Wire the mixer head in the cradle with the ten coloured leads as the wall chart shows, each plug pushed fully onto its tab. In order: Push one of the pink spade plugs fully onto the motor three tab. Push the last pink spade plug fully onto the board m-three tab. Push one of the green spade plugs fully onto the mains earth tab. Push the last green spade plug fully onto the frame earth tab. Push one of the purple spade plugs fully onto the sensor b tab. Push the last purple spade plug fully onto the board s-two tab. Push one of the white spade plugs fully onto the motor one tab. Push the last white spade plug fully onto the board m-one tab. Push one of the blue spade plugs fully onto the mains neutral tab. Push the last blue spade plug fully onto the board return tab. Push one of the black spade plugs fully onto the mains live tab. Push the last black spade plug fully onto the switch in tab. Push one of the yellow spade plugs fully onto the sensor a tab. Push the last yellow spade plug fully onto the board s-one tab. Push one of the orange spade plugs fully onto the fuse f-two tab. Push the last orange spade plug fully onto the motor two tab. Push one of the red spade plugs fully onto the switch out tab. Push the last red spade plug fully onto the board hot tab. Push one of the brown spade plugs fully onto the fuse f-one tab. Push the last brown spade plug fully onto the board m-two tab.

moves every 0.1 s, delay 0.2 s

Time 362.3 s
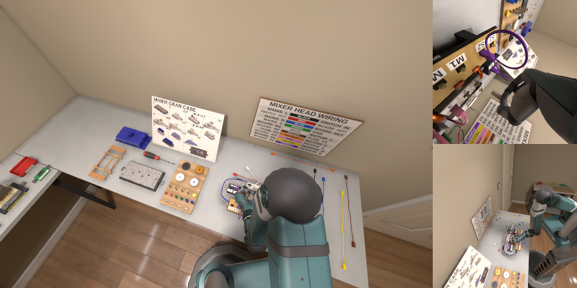C558 R542692311557539573419510558000t518539607i519551609m507545562e536578273 E582558

R498498498499497495500
R496495497497494489500
R494492496496491484500
R493490495495488479500
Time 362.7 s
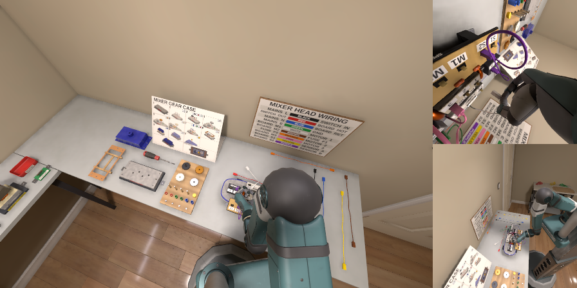C558 R542692311556537574418515555000t518539607i519551609m507545562e536577273 E582558

R492489494494486476500
R492488494494484474500
R492487494495483474500
R493488495495485477500
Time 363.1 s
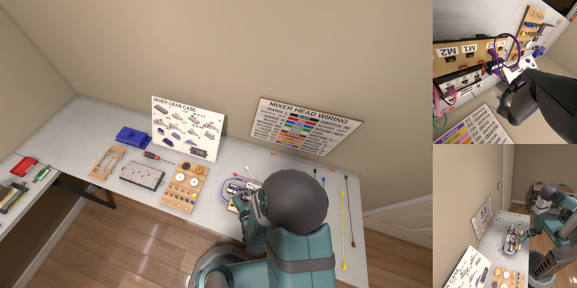C558 R538687309552526582419544538000t518539607i519551609m507545562e533570269 E582558

R499495499499495493500
R504502503503507510500
R508507506506514521500
R509507507507516525500
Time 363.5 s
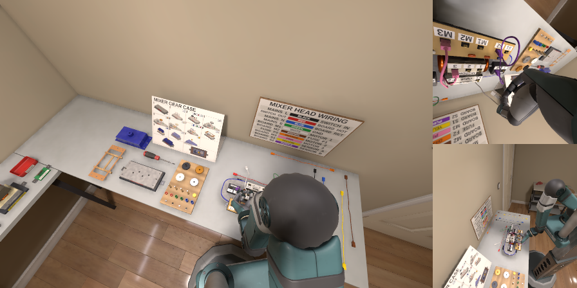C558 R537683308545519587425562525000t518539607i519551609m507545562e532564265 E582558

R509507505507514524500
R508507504506512521500
R506508504505510518500
R505508504505508514500
